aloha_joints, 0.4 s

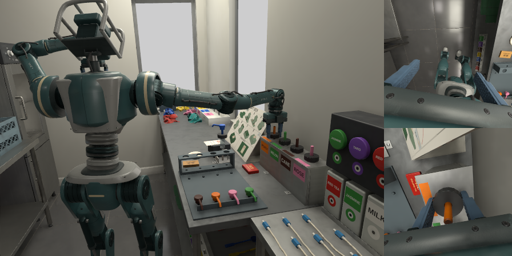R joints 33 75 -9 31 63 -91 -71, 279 -777 180, 1 1 -100, 31 -95 -1, 52. L joints 142 41 -102 112 134 -97 70, 322 144 487, 0 0 -100, 0 -100 0, 110. Torso joints 476. Base. Camera -968 -472 595, 96 9 -28, 8 -100 -5
[2.478, 0.711, -1.781, 1.951, 2.345, -1.697, 1.216, 1.00, 0.575, 1.305, -0.166, 0.546, 1.103, -1.595, -1.245, 0.47, 0.476, 0.000, 0.000, 0.000]

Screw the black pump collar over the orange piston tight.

[2.478, 0.713, -1.781, 1.952, 2.345, -1.697, 1.216, 1.00, 0.559, 1.292, -0.106, 0.552, 1.056, -1.611, -0.517, 0.44, 0.476, 0.000, 0.000, 0.000]
